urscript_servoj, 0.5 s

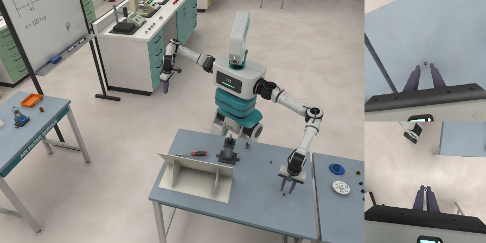R joints 141 71 -124 118 -77 100 -71, 374 -373 260, 5 -13 -99, 92 39 0, 9. L joints 83 87 -98 77 -87 75 8, 371 621 46, 0 0 -100, 31 -95 0, 34. Torso joints 365. Base. Camera 1392 861 1348, -52 -55 -65, -71 71 -3
servoj([2.4658, 1.2396, -2.1562, 2.0520, -1.3411, 1.7414, -1.2408]) # right
rq_move(237) # right
servoj([1.4502, 1.5105, -1.7179, 1.3398, -1.5165, 1.3039, 0.1369]) # left
rq_move(188) # left
set_torso([0.365])
set_base([0.000, 0.000, 0.0000])

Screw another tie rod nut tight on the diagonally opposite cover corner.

rq_move(254) # right
servoj([1.3817, 1.4814, -1.7497, 1.3131, -1.4919, 1.2084, 0.0804]) # left
rq_move(255) # left
set_base([0.000, 0.000, 0.0002])
